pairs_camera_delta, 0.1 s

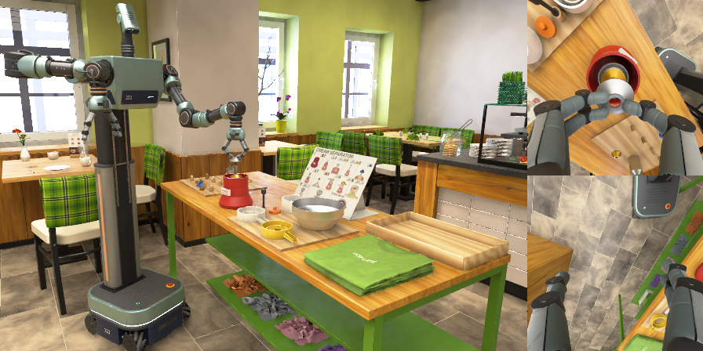R -618 -156 1543, -1 98 21, 53 -18 83, 126, tips 0 -75 146, 12 74 147, -12 74 147. L -136 -85 1936, -3 98 21, -99 -6 15, 16, tips 0 17 130, 12 -16 131, -12 -15 130. Base. Camera 562, 0 -98 -21

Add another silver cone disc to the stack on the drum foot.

R: position x=+0 y=+0 z=+0 | L: position x=+1 y=+22 z=+5 rotation rx=-0.1 ry=-0.2 rz=+0.7 grip=-15 thumb thumb_x=+0 thumb_y=-15 thumb_z=-10 index index_x=+0 index_y=+11 index_z=-6 middle middle_x=+0 middle_y=+13 middle_z=-8 | base forward=+0 left=+0 turn_left=+0.0
